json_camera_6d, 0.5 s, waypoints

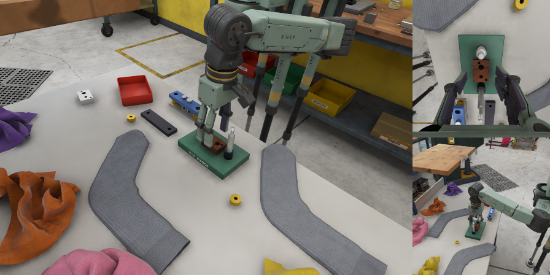R 21 -16 639, -7 75 66, -70 44 -57, 58. Base. Camera 480, 7 -75 -66
{"arm": {"position": [0.021, -0.016, 0.639], "rotation": [0.714, 0.500, -0.490, -0.696, 0.436, -0.570], "gripper": 0.058}, "base": [0.000, 0.000, 0.000]}

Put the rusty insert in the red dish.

{"arm": {"position": [0.020, 0.005, 0.657], "rotation": [0.714, 0.500, -0.489, -0.696, 0.437, -0.570], "gripper": 0.058}, "base": [0.000, 0.000, 0.000]}
